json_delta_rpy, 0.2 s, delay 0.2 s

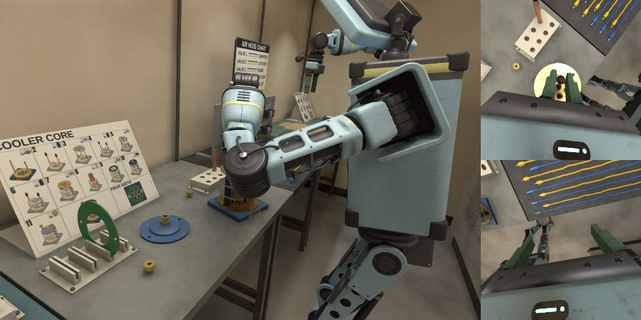R 339 -369 405, 0 0 -100, 0 -100 0, 110. L 433 114 254, 21 -45 -87, -91 -42 0, 18. Base. Camera 26 965 493, 41 -86 -32, -89 -45 9

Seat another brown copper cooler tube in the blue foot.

{"left": {"position": {"x": -0.5, "y": -0.6, "z": -37.0}, "grip": 0.08}}
